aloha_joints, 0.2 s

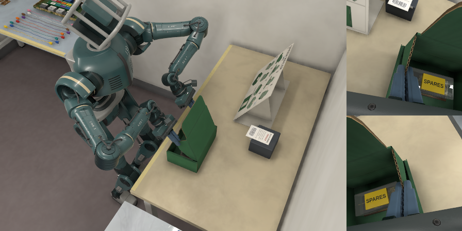R joints 84 34 -102 128 34 -89 104, 446 -97 169, 67 -3 -74, -7 -100 -3, 2. L joints 94 34 -113 129 37 -82 111, 446 108 169, 67 3 -74, 8 -100 3, 2. Torso joints 412. Base. Camera 855 -837 1361, -32 56 -77, 89 46 -4
[1.644, 0.591, -1.968, 2.253, 0.654, -1.440, 1.939, 0.02, 1.458, 0.600, -1.778, 2.237, 0.597, -1.548, 1.817, 0.02, 0.412, 0.000, 0.000, 0.000]

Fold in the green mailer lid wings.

[1.562, 0.558, -2.067, 2.305, 0.368, -1.553, 2.067, 0.00, 1.391, 0.587, -1.893, 2.293, 0.309, -1.613, 1.917, 0.00, 0.411, 0.000, 0.000, 0.000]
